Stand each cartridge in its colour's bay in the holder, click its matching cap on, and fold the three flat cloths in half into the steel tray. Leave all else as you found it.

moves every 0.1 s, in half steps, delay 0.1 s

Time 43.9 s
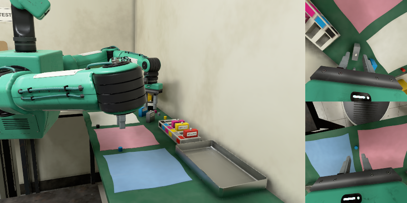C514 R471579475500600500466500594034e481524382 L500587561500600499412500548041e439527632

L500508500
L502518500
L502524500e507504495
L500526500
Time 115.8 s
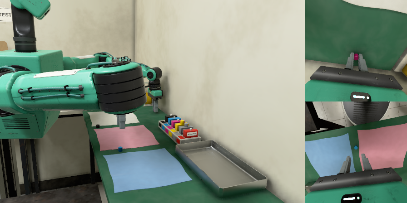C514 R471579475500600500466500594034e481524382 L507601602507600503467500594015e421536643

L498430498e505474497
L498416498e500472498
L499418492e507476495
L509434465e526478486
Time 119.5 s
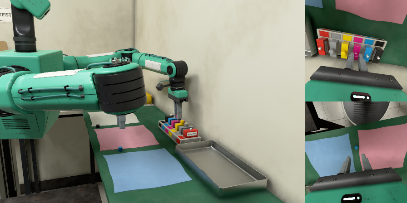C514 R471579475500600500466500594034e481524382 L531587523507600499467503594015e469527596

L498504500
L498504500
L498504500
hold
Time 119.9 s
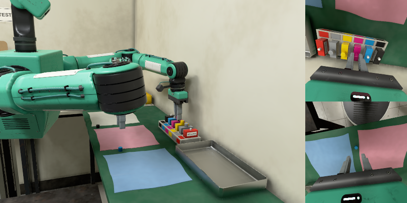C514 R471579475500600500466500594034e481524382 L531588523507600499467503594015e469528596

L498502502
hold
L498502500
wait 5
L498502500
hold
hold
L498500500
hold
L498498500
L498496500
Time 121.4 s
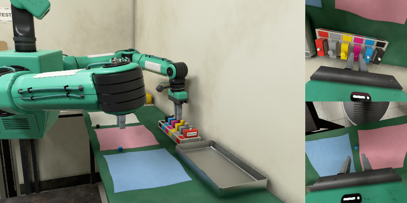C514 R471579475500600500466500594034e481524382 L531588523507600499467503594015e469528596

hold
hold
L498500502
L498502502
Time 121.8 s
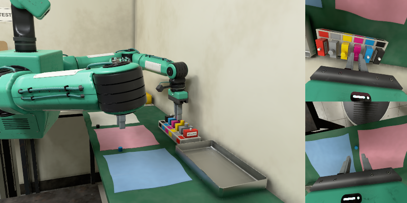C514 R471579475500600500466500594034e481524382 L531588523507600499467503594015e469528596

L498504500
hold
L498500500
hold
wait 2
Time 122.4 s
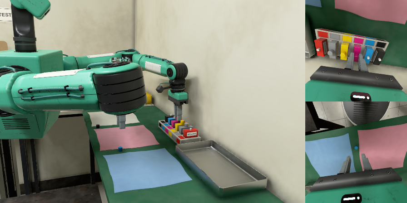C514 R471579475500600500466500594034e481524382 L531589523507600499467503594015e469529596

L498500500
L498502500
L498504500
L498504502
L498504502
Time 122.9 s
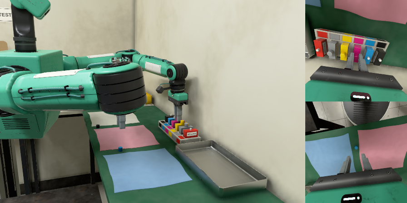C514 R471579475500600500466500594034e481524382 L531589523507600499467503594015e469529596

L498506500
L498510500
L498512500
L498514500
hold
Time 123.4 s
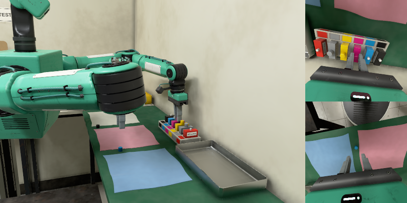C514 R471579475500600500466500594034e481524382 L531590523508600500467503594015e469529596

L498514500
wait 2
L498512500
L498510500
L498506500
L498502500
L498498500
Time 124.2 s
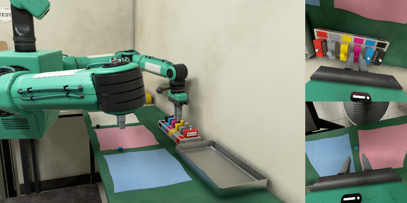C514 R471579475500600500466500594034e481524382 L531590523507600500467503594015e469529596

L498496500
L498494500
L498492500
hold
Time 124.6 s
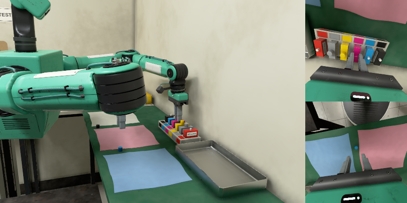C514 R471579475500600500466500594034e481524382 L531589523507600500467503594015e469529596

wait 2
L498500500
hold
L498502500
L498502500
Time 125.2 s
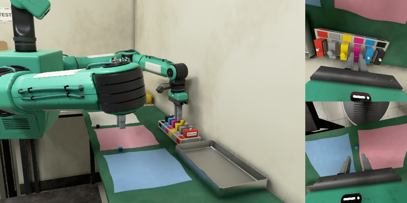C514 R471579475500600500466500594034e481524382 L531589523507600500467503594015e469529596

hold
hold
L496498499500500500510
L498498500500500500508
L498498500
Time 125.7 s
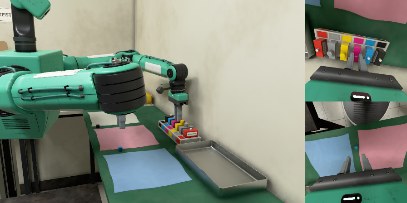C514 R471579475500600500466500594034e481524382 L531590523507600500467503594024e469529596

hold
hold
hold
L498492502e500494498
L498482502e501486496
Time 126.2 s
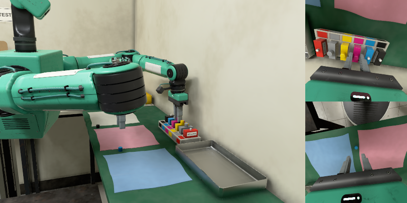C514 R471579475500600500466500594034e481524382 L531590523507600500467503594023e469529596

L498466500
L495454503
L476458523
L457470544
